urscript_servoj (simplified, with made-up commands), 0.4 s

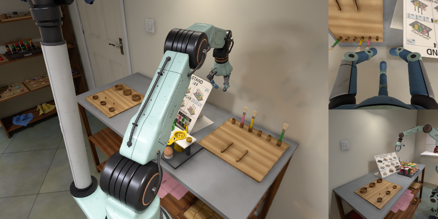R joints -16 38 63 -6 59 -41, 659 169 1102, 27 1 -96, 49 86 15, 34, tips 0 -25 146, 22 13 147, -22 13 147. Torso joints 309. Base. Camera -191 -312 1596, 57 61 -55, 72 -70 -2
servoj([-0.2766, 0.6673, 1.0951, -0.0998, 1.0277, -0.7228])
rq_move(194)
set_thumb([0.000, -0.025, 0.146])
set_index([0.022, 0.013, 0.147])
set_middle([-0.022, 0.013, 0.147])
set_torso([0.309])
set_base([0.000, 0.000, 0.0000])

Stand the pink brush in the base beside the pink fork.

servoj([-0.1868, 0.8440, 0.9238, -0.0786, 0.9842, -0.8222])
set_index([0.021, 0.012, 0.147])
